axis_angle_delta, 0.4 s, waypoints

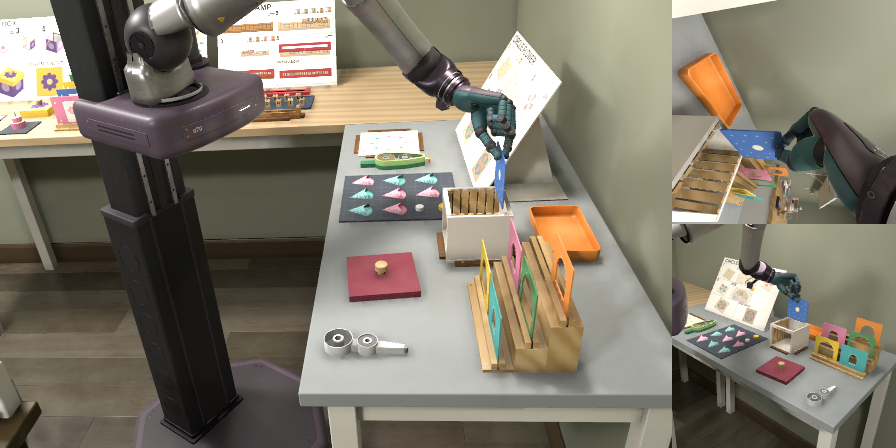R 588 286 198, 48 -58 -65, 85 50 18, 0, tips 15 42 124, 16 54 125, 6 45 63, -10 43 56, -22 42 51. Base. Camera 981 -693 669, -54 67 -50, 81 59 -8

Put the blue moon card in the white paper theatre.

position: 0.0 0.0 -3.4; thumb: 0.1 1.1 -0.4; index: 0.2 -1.1 -0.4; middle: 0.0 0.0 0.0; ring: 0.0 0.0 0.0; little: 0.0 0.0 0.0
base: 0.0 0.0 0.0
